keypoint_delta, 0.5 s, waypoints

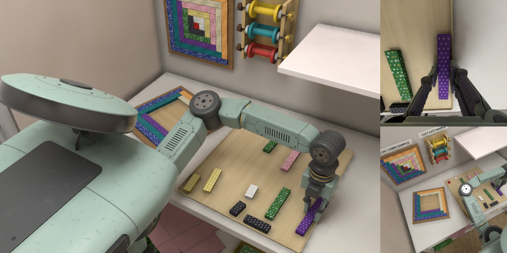R 303 908 708, 0 100 0, 78 0 -63, 24. Base. Camera 939, -4 63 78, 100 6 0

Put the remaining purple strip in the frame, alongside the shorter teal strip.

R497473505507501493491501506
